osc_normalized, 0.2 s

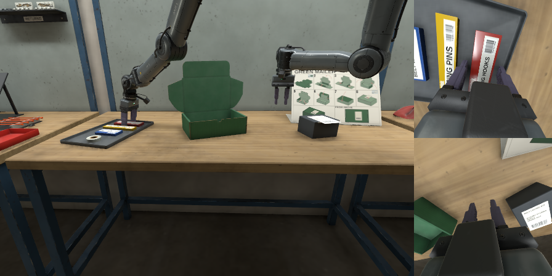R 376 -83 127, 0 0 -100, -16 -99 0, 33. L 397 687 21, 4 20 -98, 98 -21 0, 69. Base. Camera -680 205 323, 94 6 -34, 6 -100 -2

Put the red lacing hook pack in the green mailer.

[0.000, 0.000, 0.000, 0.000, 0.000, 0.000, 0.29, -0.001, 0.002, 0.000, 0.000, 0.001, -0.012, -0.40, 0.000, 0.000, 0.000]
